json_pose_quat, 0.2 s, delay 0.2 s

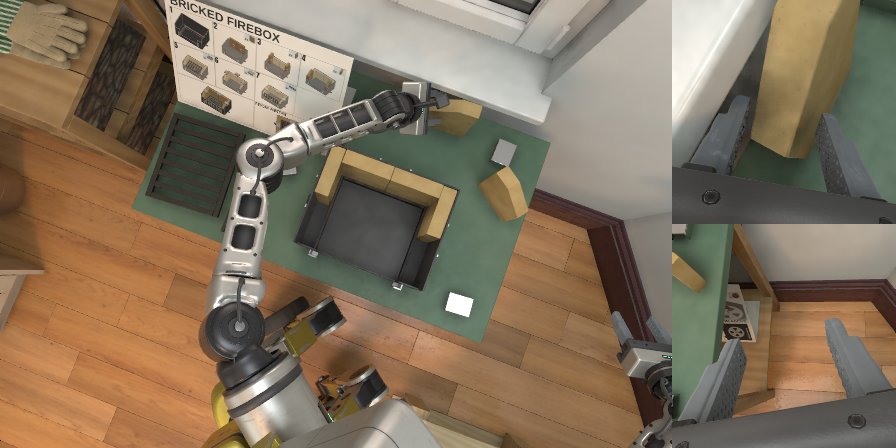R 678 -171 252, 41 50 -76, 77 -64 0, 60. L 638 417 105, 67 -10 -73, -52 -77 -37, 50. Base. Camera 247 213 1184, 4 9 -100, 85 -53 -1
{"right": {"position": [0.678, -0.171, 0.252], "rotation": [0.146, -0.851, -0.398, -0.311], "gripper": 0.060}, "left": {"position": [0.638, 0.417, 0.105], "rotation": [0.079, -0.870, 0.330, -0.357], "gripper": 0.050}, "base": [0.000, 0.000, 0.000]}

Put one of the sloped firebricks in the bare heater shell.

{"right": {"rotation": [0.147, -0.851, -0.397, -0.310]}, "left": {"position": [0.639, 0.408, 0.111], "rotation": [0.046, -0.863, 0.350, -0.361]}}
